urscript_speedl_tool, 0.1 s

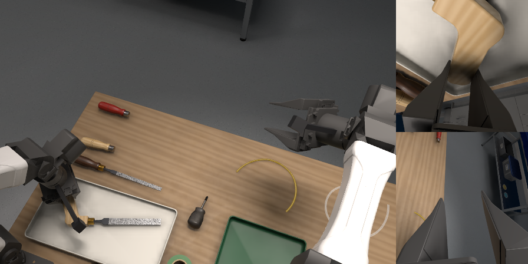R 168 618 408, -63 50 60, 12 -70 71, 50. L -307 913 342, -12 96 25, -91 -1 -43, 30. Camera 935, 3 86 51, 100 -3 0

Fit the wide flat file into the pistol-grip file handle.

speedl(in_tool([-0.003, 0.001, -0.002, 0.00, 0.00, 0.00]), a=5) # right
rq_move(85) # right
speedl(in_tool([-0.002, -0.006, 0.001, 0.03, -0.01, -0.01]), a=5) # left
rq_move(187) # left
